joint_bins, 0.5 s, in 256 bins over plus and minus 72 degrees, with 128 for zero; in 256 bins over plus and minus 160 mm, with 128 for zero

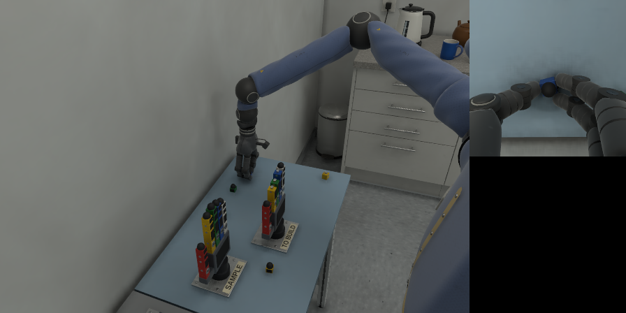R joints 107 40 -126 93 -65 12 48, 828 -331 22, 1 0 -100, -6 100 0, 17, tips 0 -21 176, 15 20 178, -15 18 178. Torso joints 630. Base. Camera 176 768 941, 45 -70 -55, -85 -52 -4

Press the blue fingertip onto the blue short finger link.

128 128 128 128 128 128 128 28 128 126 128 128 130 128 128 124 129 128 128 128 128
